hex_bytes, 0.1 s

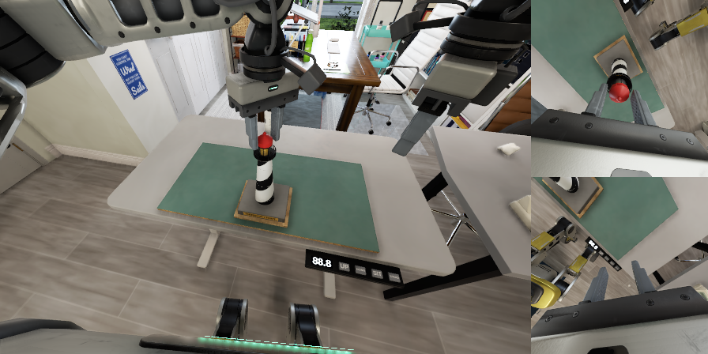R 234 179 238, 0 100 1, 66 0 75, 43. L -2 220 296, 0 100 0, -83 0 -56, 42. Base. Head 4 49. Camera 470, 0 75 66, 100 0 0

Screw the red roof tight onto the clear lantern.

8008008008008008009CF8058017FD7FA8025619E4800800800800800
